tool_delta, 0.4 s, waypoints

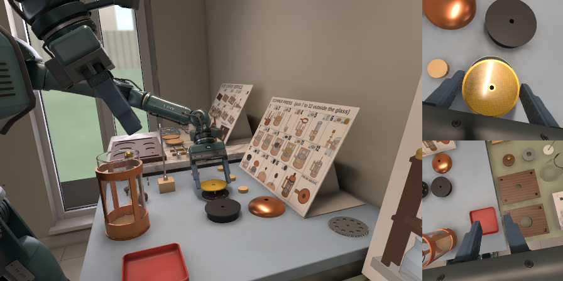R -116 59 371, 42 90 13, 30 0 -96, 34. L -12 324 771, 15 86 -49, -96 0 -29, 85. Base. Camera 367, -1 24 97, 100 6 0

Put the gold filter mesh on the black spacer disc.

R500500500 L507499513500500500496 B500500500
